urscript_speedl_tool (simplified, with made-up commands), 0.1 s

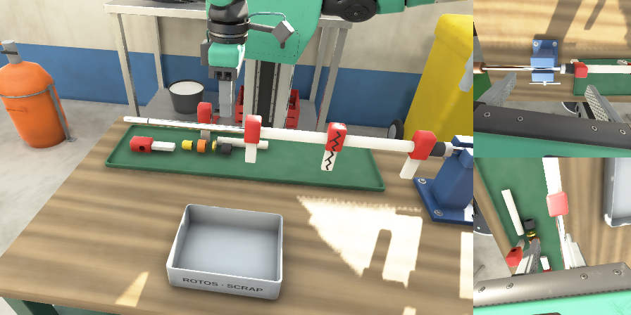R -9 279 519, 0 100 -1, -12 -1 -99, 39. L 419 189 426, 0 100 0, -96 0 29, 110. Camera 454, 2 62 79, 100 -3 0

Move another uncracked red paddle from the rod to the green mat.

right: speedl(in_tool([0.125, 0.036, 0.065, 0.00, 0.00, 0.00]), a=5)
right: rq_move(165)
left: speedl(in_tool([0.000, 0.000, 0.000, 0.00, 0.00, 0.00]), a=5)
left: rq_move(0)
